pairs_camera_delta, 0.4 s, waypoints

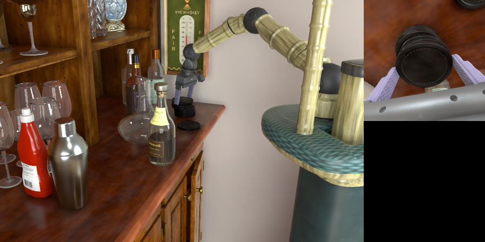R 7 -102 1592, -16 89 43, -55 28 -78, 98. Camera 540, 1 -94 -35

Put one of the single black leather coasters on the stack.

position x=-1 y=+4 z=+1 grip=-2
